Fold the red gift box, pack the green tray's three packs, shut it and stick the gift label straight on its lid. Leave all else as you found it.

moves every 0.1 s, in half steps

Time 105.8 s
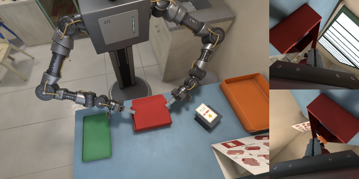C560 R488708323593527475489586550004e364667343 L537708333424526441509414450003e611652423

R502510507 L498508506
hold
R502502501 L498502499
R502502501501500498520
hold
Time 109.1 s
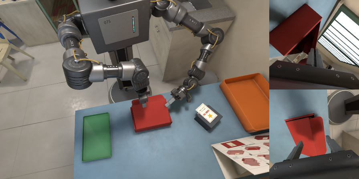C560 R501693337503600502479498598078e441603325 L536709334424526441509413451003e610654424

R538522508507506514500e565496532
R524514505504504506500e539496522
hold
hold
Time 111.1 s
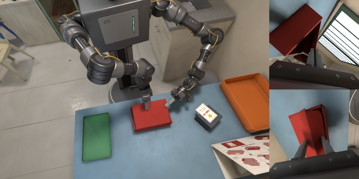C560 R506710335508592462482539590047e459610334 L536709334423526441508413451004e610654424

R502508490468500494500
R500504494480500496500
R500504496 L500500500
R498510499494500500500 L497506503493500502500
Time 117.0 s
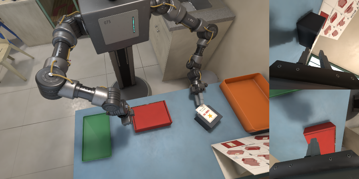C560 R483704311520598504480500598000e414609318 L597720338505521402517403480034e611661448

L501508464
L501504481
L500500494
hold
L500500500500500500465
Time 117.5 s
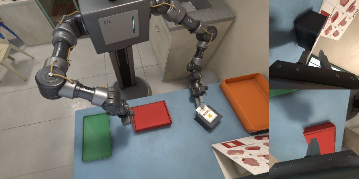C560 R483703311520598504480500598000e414609318 L597720334506521402517403480034e610663444

hold
hold
hold
hold
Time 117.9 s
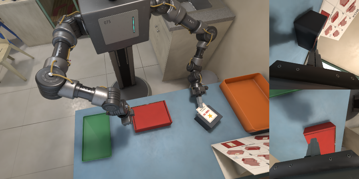C560 R483703311520598504480500598000e414609318 L597720334505521402517403480000e610663444

hold
hold
hold
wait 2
L501498503
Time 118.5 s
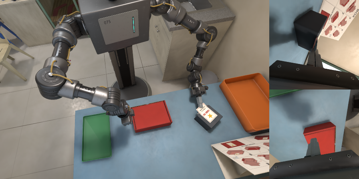C560 R483703311520598504480500598000e414609318 L597720334505521402517403480000e610663444

hold
hold
hold
L498478506
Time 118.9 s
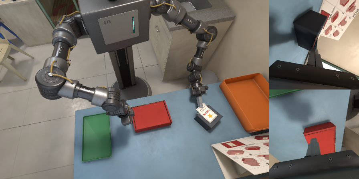C560 R482703311520598504480500598000e414609318 L597720334505521402517403480000e610663444

L494452509
L487426512
L479414509500500500500
L457418505500504500500e519458512
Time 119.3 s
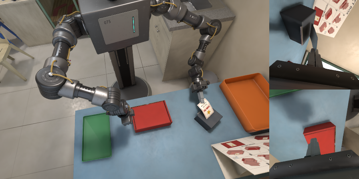C560 R483703311520598504480500598000e414609318 L594705337506521402517404480000e614655449

L435434502500508500500e511474500
L415462497500512500500e500498489
L404484492500514500500e491518479
L399496490500516500500e486528471
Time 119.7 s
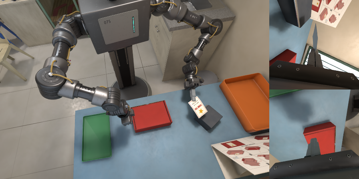C560 R483703311520598504480500598000e414609318 L576698336497522402515404478000e615654447

L399500490500516500500e483532467
L399500490500516500500e481532467
L398500492500516500500e477534465
L398500492498518499500e476534463
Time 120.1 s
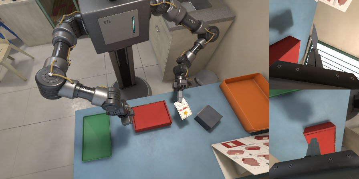C560 R483703311520598504480500598000e414609318 L554698334486522403512404477000e611661440

L400500491500518500500e475532460
L400498491500516500500e471532459
L400498491500516500500e467532457
L398500492500516500500e464534456
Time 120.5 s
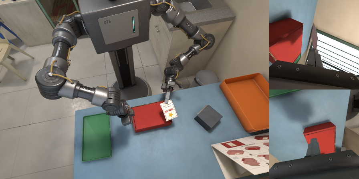C560 R483703311520598504480500598000e414609318 L536698333476522405510403476000e605667432

L399502490500516500500e463532453
L400504491500516500500
L405508490500516500500
L419510494500514500500
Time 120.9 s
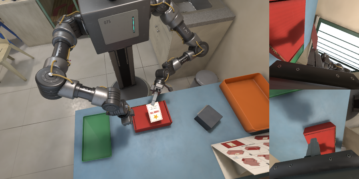C560 R482703311520598504480500598000e414609318 L515699331465521409507403475000e596675422

L437510497500510500500
L464508499500506500500
hold
hold
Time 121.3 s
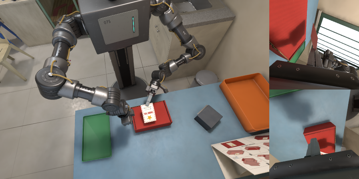C560 R482703311520598504480500598000e414609318 L506700330461521410505403475000e591678419

hold
hold
L498518499
L499536497e492508499
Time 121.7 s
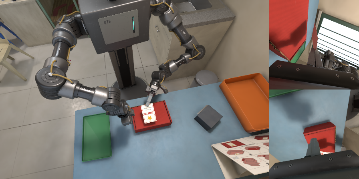C560 R482703311520598504480500598000e414609318 L506703330461521411505403475000e591678419

L498542499
R504500500 L500536500499500502500
R523506502499500502500 L499534508
R543514504499500504500 L496528516
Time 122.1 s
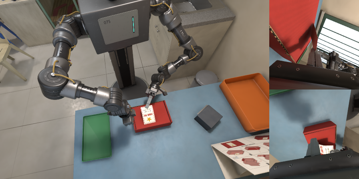C560 R484704311519598504480500598000e416609318 L506709331461521410506403475000e589681420

R562520507500498506500 L498526516
R571522506499498508500 L499524513
R574526508497500507500 L499522508
R571530506497500507500 L497520507
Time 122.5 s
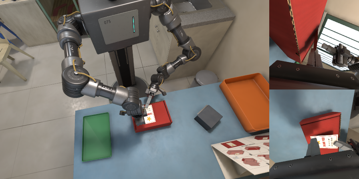C560 R498709312514599504480499598000e434613322 L506715333461521410506403475000e587683423

R557540508497498507500 L498516506
R547544506497498507500 L499510502
R534544507498500506500 L500508500
R522536504499500504500 L500506500
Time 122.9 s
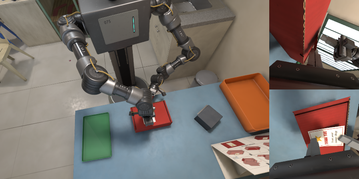C560 R509718313509600503479499598000e450620329 L505718334461521410506403475000e586685423

R510532502
R502528501
R498518499
hold
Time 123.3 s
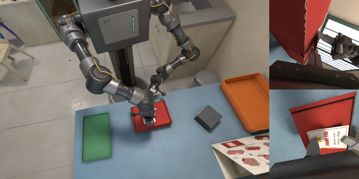C560 R510722313508600502479500598000e453624331 L505718334461521410506403475000e586685423

hold
L499500502500500500513
hold
hold
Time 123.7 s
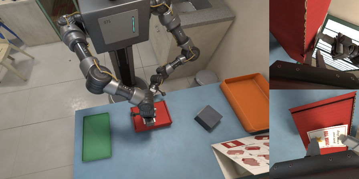C560 R510722313508600502479499598000e453624331 L505718334461521410506403475013e586685423

hold
hold
hold
L503500499
L505498509
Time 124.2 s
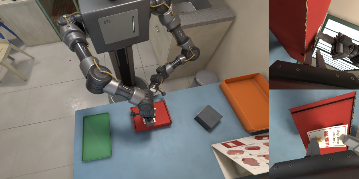C560 R510722313508600502479500598000e453624331 L505718335461521410506403475013e586685424

L511496521
L517494534
L522488541500500500527
L540486541e541474533
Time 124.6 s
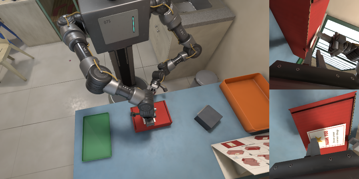C560 R510722313508600502479500598000e453624331 L509715342461521410506403475021e590684429

R500506500 L558482538
R499496502 L577476533
R498486510 L589474526
R491482535e482476486 L594472522
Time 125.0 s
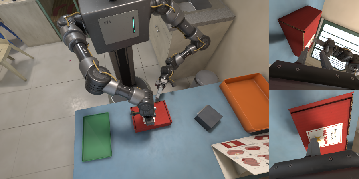C560 R510720315508600502479500598000e452623330 L527711349461521410506403475040e602673438

R485490559 L593470521
R487510549 L589472520
R493526523 L583474518
R498522506 L568480512
